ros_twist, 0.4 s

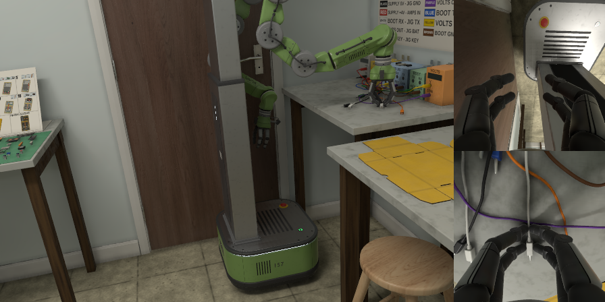R 449 -288 866, 1 0 -100, 82 -57 1, 0, tips 18 -8 148, 18 7 148, -18 13 146, -18 -13 146. L 55 192 600, -25 0 -97, 0 -100 0, 50, tips 18 33 146, 18 -33 146, -18 -33 146, -18 33 146. Base. Camera -407 -1714 1305, 14 93 -35, 98 -19 -10

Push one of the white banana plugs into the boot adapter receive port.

right_twist: {linear: {x: 0.001, y: 0.000, z: -0.001}, angular: {x: 0.00, y: 0.00, z: 0.00}}
right_gripper: {position: 0.000}
right_thumb: {thumb_x: 0.000, thumb_y: 0.061, thumb_z: -0.042}
right_index: {index_x: 0.000, index_y: -0.079, index_z: -0.066}
right_middle: {middle_x: 0.000, middle_y: -0.080, middle_z: -0.059}
right_ring: {ring_x: 0.000, ring_y: 0.081, ring_z: -0.060}
left_twist: {linear: {x: 0.000, y: 0.000, z: 0.000}, angular: {x: 0.00, y: 0.00, z: 0.00}}
left_gripper: {position: 0.050}
left_thumb: {thumb_x: 0.000, thumb_y: 0.000, thumb_z: 0.000}
left_index: {index_x: 0.000, index_y: 0.000, index_z: 0.000}
left_middle: {middle_x: 0.000, middle_y: 0.000, middle_z: 0.000}
left_ring: {ring_x: 0.000, ring_y: 0.000, ring_z: 0.000}
cmd_vel: {linear: {x: 0.000, y: 0.000}, angular: {z: 0.000}}
